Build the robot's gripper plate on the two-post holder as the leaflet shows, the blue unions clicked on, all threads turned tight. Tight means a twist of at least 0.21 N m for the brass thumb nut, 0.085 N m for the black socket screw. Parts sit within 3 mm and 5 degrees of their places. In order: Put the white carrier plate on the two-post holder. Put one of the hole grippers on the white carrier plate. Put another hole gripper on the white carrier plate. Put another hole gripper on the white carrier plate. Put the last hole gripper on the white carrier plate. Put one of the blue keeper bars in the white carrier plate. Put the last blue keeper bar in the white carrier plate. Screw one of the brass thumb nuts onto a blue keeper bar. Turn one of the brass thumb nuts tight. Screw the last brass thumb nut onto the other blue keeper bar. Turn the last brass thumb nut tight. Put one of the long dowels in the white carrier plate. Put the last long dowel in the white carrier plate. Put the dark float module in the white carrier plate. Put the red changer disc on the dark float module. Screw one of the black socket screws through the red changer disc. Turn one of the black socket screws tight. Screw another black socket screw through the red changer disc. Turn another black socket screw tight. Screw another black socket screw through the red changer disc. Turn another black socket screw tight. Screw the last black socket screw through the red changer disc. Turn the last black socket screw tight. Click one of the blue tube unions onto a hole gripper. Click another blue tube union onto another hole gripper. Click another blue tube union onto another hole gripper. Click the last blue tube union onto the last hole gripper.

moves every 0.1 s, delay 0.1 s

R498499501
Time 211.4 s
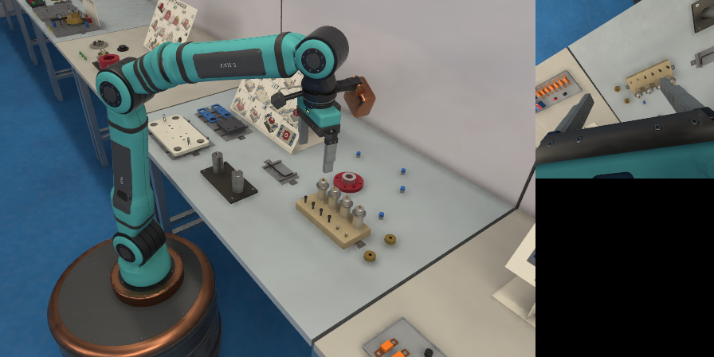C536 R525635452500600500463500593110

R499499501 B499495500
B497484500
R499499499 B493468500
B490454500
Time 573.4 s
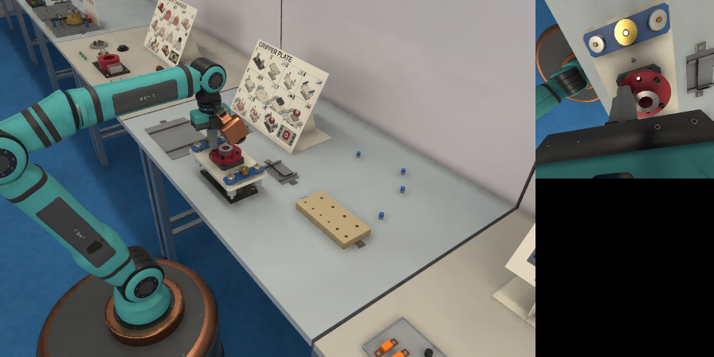C536 R458681534500600500576500565000

R499499499500421499500
R499499499500421500500
R499499499500421500500
R499499500500421500500
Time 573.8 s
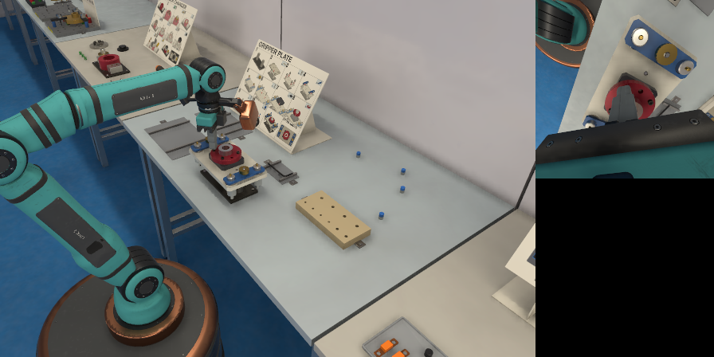C536 R458681534500600499502501600000

R499499500501421500500
R499499500501422500500
R500499500500422500500
R500499500500422500500
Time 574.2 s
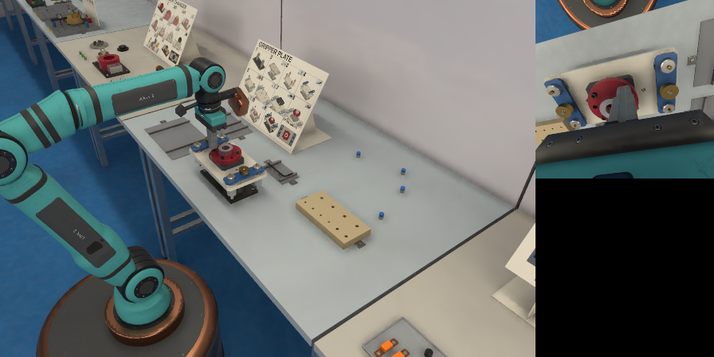C536 R458681534500600500428500569000

R500499500500421500500
R499500499500421500500
R499500499500421500500
R499499499500421500500
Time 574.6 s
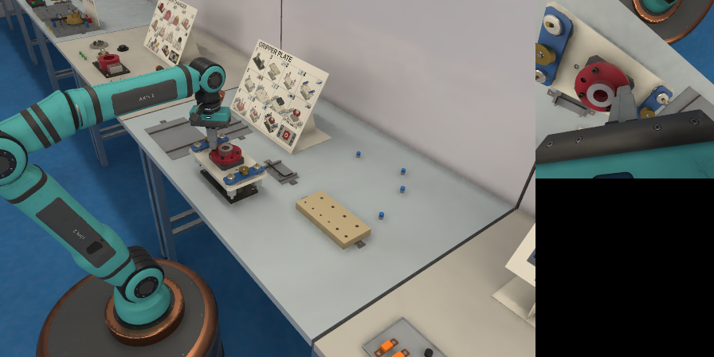C536 R458681534501600500400501493000

R500499500500421500500
R500499500500421500500
R500499500499421500500
R499499500499421500500
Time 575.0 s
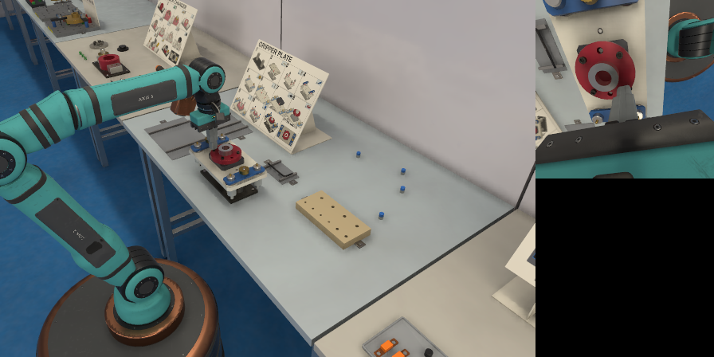C536 R458681534501600501438501421000

R499499500499421500500
R499499500499422500500
R499500500499425500500
R499503500499445500500
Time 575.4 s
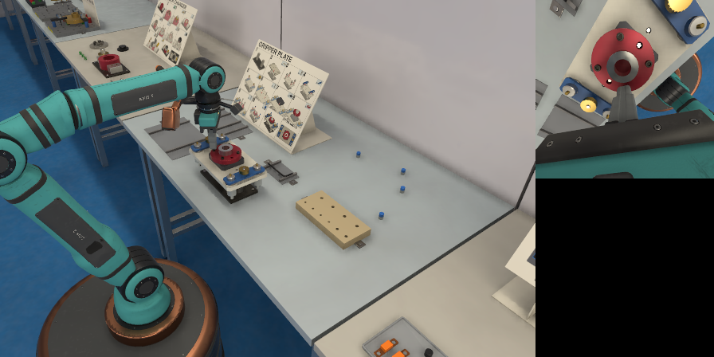C536 R458681534500600500516500401000

R499506500500471500500
R500506500500509500500
R500503500500541500500
R500503500500563500500
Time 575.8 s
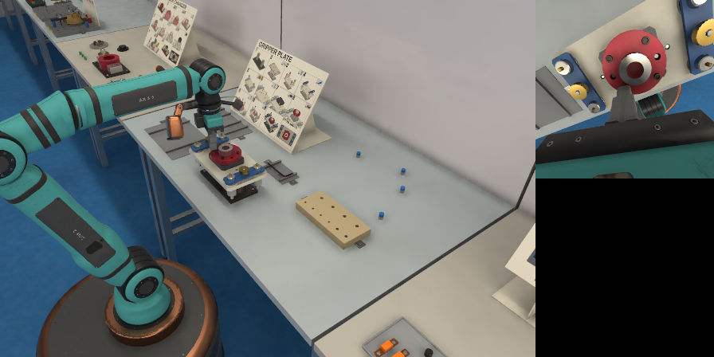C536 R458682534500600500527500404000

R500503499500574500500
R499503499500578500500
R499503499500580500500
R499503499500580500500
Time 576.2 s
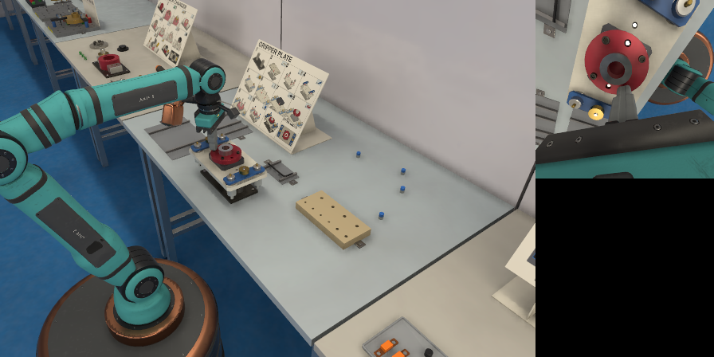C536 R458682534501600500452500412000

R499503499501580500500
R499503499501580500500
R498503499501580500500
R498503499500580500500
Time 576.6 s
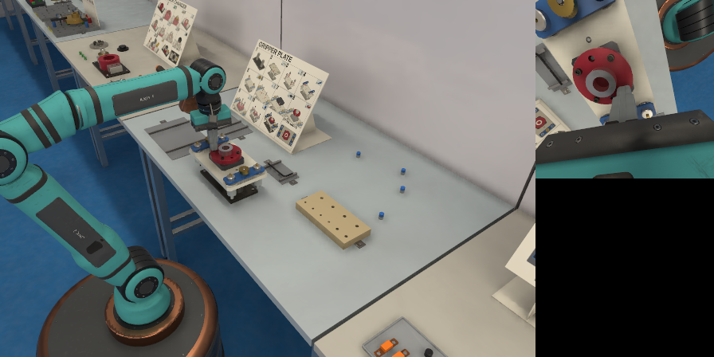C536 R458682534501600500406501467000

R498503499500580500500
R498503500500580500500
R498503500500580500500
R498503500501580500500
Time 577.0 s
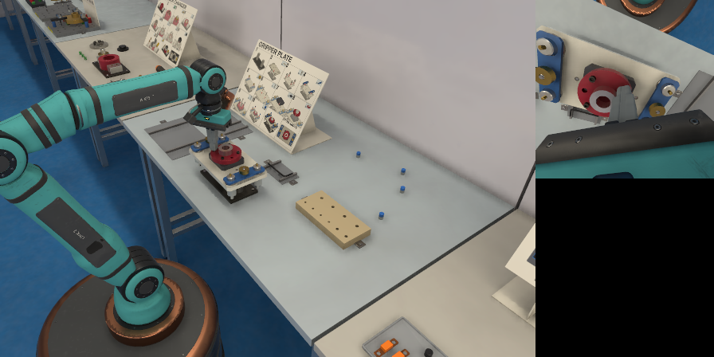C536 R458682534500600500417500556000

R498503500501580500500
R498503500500580500500
R498503500500580500500
R498503501500580501500
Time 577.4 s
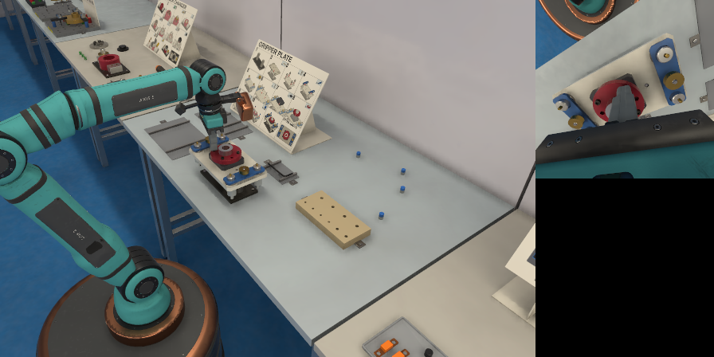C536 R458682534500600500486500599000

R498503501500580500500
R498503501500580500500
R498503501500580500500
R498503501500580500500
